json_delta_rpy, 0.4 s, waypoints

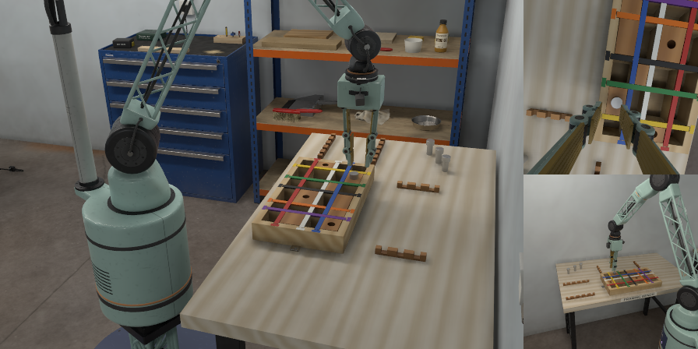R 521 -419 957, 1 0 -100, -44 90 -1, 38. Base. Camera -787 -1360 1682, 62 65 -44, 71 -71 -4

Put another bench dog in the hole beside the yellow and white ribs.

{"arm": {"position": {"x": 145.0, "y": -58.5, "z": 7.8}, "rotation": {"roll": 0.3, "pitch": 0.5, "yaw": 7.5}}, "base": {"forward": 0.0, "left": 0.1, "turn_left": 0.0}}
